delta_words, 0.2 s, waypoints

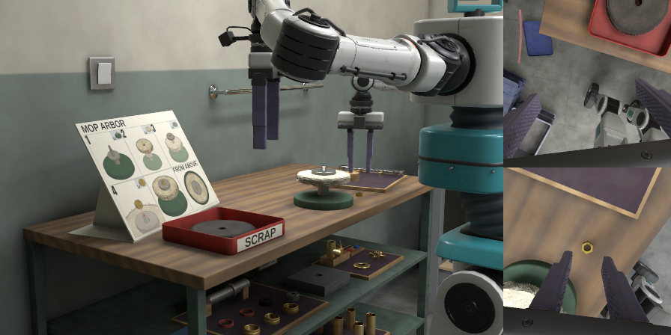R 322 319 1828, 0 100 0, 96 0 -27, 40. L 29 153 1217, 0 100 0, 21 0 98, 128. Base. Camera 1227, 0 17 99, 100 1 0

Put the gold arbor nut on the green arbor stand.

R down 16 ccw 1 L right 0 B500500500
